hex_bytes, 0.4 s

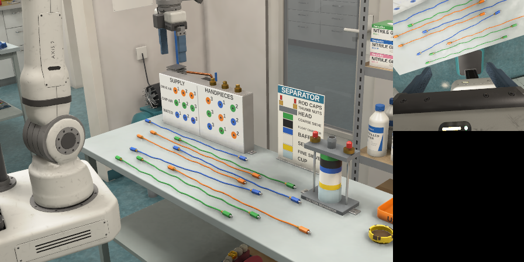R -86 342 1446, 0 100 0, 45 0 -89, 110. Base. Camera 722, -2 37 93, 100 6 0

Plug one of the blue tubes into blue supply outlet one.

800800800800800800000946800800
